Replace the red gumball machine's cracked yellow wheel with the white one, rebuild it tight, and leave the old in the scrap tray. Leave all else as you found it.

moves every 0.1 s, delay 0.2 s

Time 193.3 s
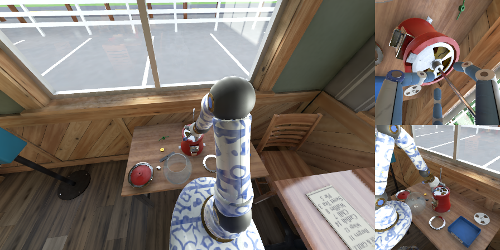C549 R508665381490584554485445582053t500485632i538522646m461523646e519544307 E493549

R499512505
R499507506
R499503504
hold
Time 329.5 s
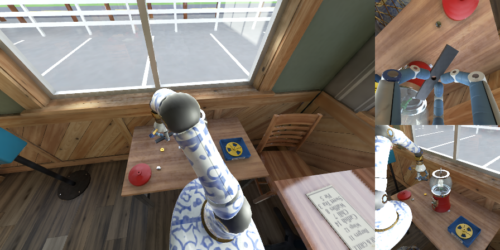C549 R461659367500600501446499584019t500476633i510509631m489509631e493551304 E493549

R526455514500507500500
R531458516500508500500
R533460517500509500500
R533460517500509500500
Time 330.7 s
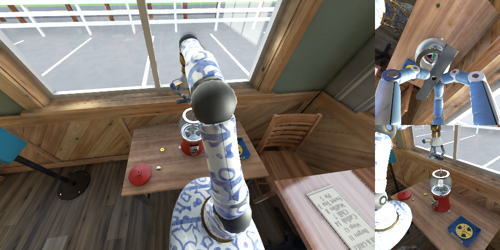C549 R500601385499600500480500598019t500476633i510509631m489509630e510544305 E493549

R507531504
R504537502
R502530500
R501519500
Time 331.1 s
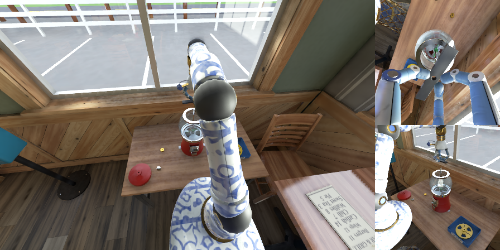C549 R506609389500600500486500599019t500476633i510509631m489509630e511546308 E493549

R500509500
R500503500500501500500
hold
hold
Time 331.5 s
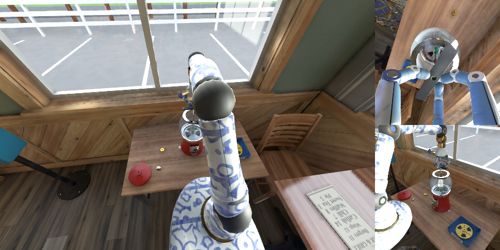C549 R507618389500600500486500599019t500476633i510509631m489509630e511546308 E493549

R500500500
R500502500
R501504500
R501504501
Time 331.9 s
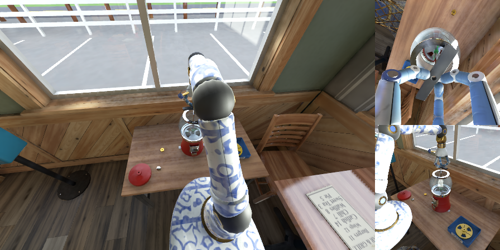C549 R507619389500600500487500599019t500476633i510509631m489509630e511546308 E493549

R500505501
R500505500
R500505499
R500504499
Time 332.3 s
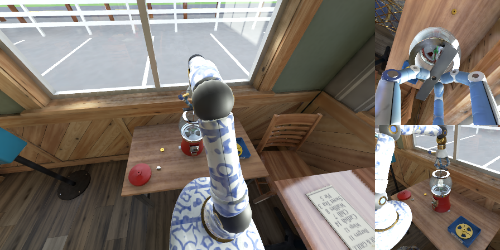C549 R507621389500600500487500599019t500476633i510509631m489509630e511547309 E493549

R500505500
R500505500
R500505500
R500505500
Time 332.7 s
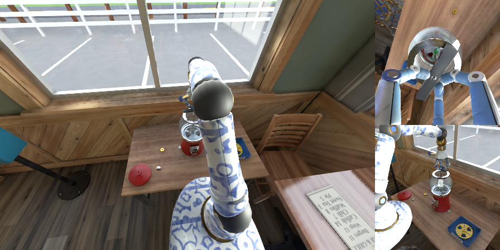C549 R507623389500600500487500599019t500476633i510509631m489509630e510547309 E493549

R500505500
R501504500
R501505500
R500505500
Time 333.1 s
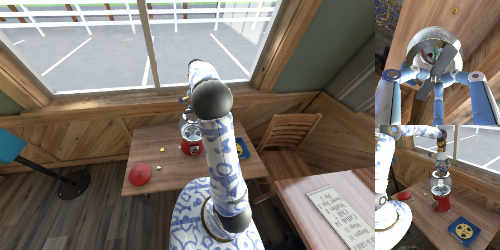C549 R507625389500600500487500599019t500476633i510509631m489509630e510547309 E493549

R500505500
R500505500
R500505500m501495499
R500505500
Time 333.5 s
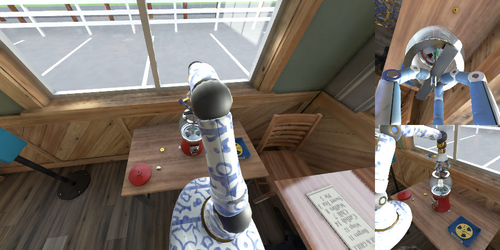C549 R507628389500600500487500599019t500476633i510509631m489509630e510548310 E493549

R500505499m502496498
R500505499
R500504500
R500504500
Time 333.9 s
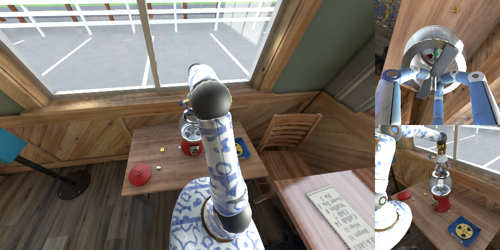C549 R507630389500600500487500599019t500476633i510509631m489509631e510548310 E493549

R500505500
R500505500
R500507500
R500499500
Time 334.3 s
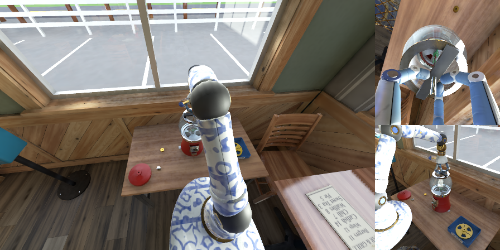C549 R507632389500600500487500599018t500476632i510509629m490509630e510548311 E493549

hold
hold
hold
R500499500
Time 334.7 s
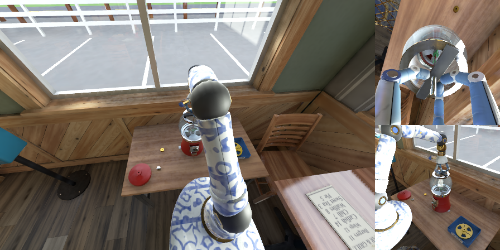C549 R507632389500600500487500599018t500476632i509509630m490510630e510548311 E493549

hold
Rt500503498i500498499m500498499
R500499500500500499500t500501500i499500500m501500500
Rt500499500i501500500m499500500
R500499500t500498500i502501500m498501500
Rt500497500i503501500m497501500
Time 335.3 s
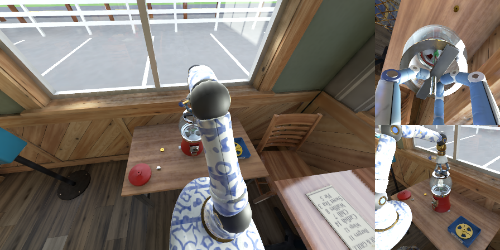C549 R507632389501600500487500599019t500475633i509510630m490510630e510548311 E493549

Rt500497500i503502500m497502500
R500495500t500493500i512505501m489505501
R500488500t500495500i513504502m488504502
R498480499500498500500t500499500m489503502
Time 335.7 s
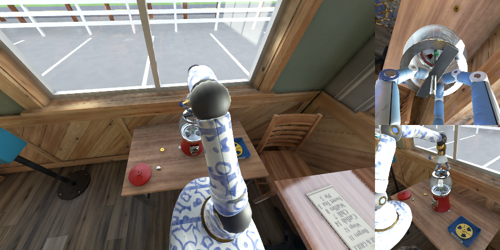C549 R507631389501600500487500599025t500472633i512511630m487511630e509548311 E493549

R494473498500495500500i506501501
R487474498500492500500i503501501
R480484496500490500500m498500501
R473496495500488500500
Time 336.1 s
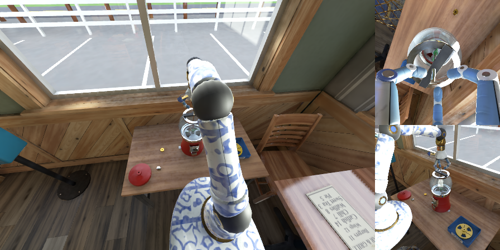C549 R505622389501600501481500598042t500469633i524515632m476515632e510547309 E493549

R466506493500484500500
R464513493499482500500
R463516493499482500500
R465516493500482501500
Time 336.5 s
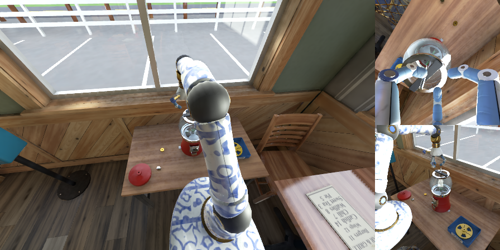C549 R492621386501600500461500592043t500470633i525515632m474515633e508547307 E493549

R466516493500481501500
R467515493500481500500
R467515494500482500500
R467515493500482501500
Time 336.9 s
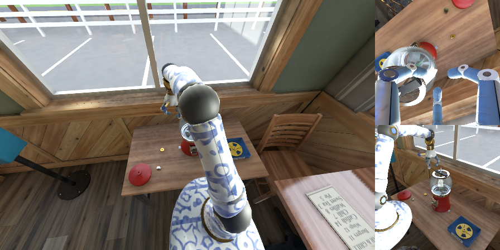C549 R477628384501600500437500578043t500470633i525515632m474515633e503549308 E493549

R468514493500482501500
R471518494500482500500
R474523495500482500500
R478530496500482501500
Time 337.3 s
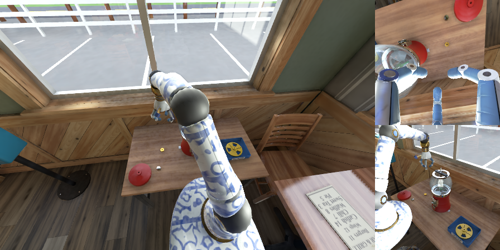C549 R463635381501600500418501557043t500470633i525515632m474515633e498552310 E493549

R482537496501482501500e487513507
R485543497501482501500e487515508
R488546497500482500500
R492548498500482500500
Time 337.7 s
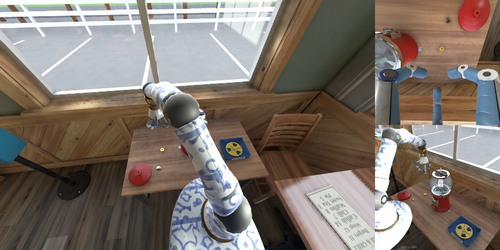C549 R453650379501600500405501532043t500470633i525515632m474515633e492558313 E493549

R493551499500482501500
R494553499500483501500
R496553499501484500500
R498553499501485500500
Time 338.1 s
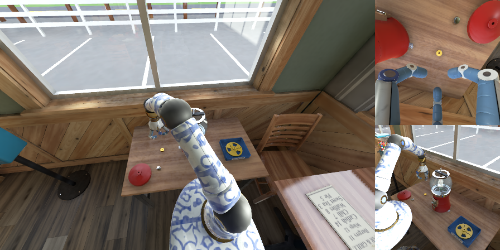C549 R449672379501600499400501505043t500470633i525515632m474515633e488567319 E493549

R498553499500486501500
R499551499500488501500
R499548499501490501500
R500540500501494500500
